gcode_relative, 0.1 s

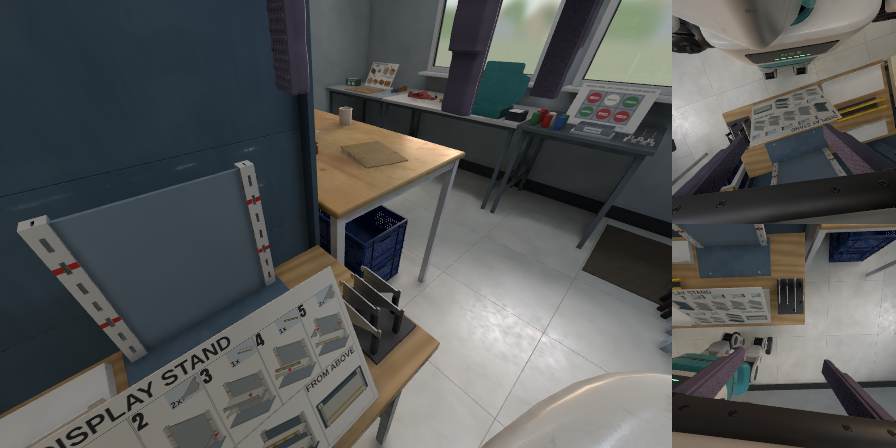R 299 -324 569, 0 0 -100, 0 -100 0, 128. L 303 -40 598, 0 0 -100, 0 100 0, 128. Base. Head -31 36. Camera 146 -46 613, 70 -42 -58, -51 -86 0

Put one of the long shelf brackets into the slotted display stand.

M100 (base) 3.9 0.3 2.3
